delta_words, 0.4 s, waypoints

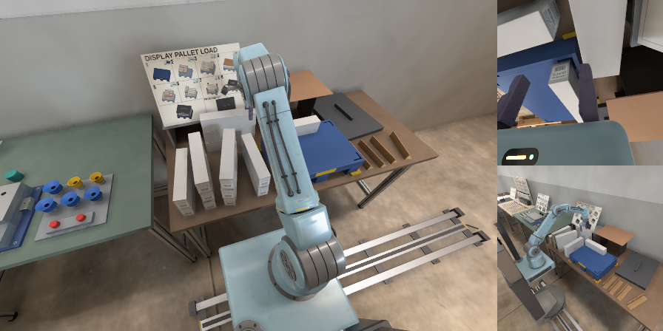R -8 518 713, 1 100 1, -24 0 97, 65. Base. Camera 771, 0 80 60, 100 0 0

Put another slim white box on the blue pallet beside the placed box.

R left 99 up 9 away 38 cw 1 B500500500
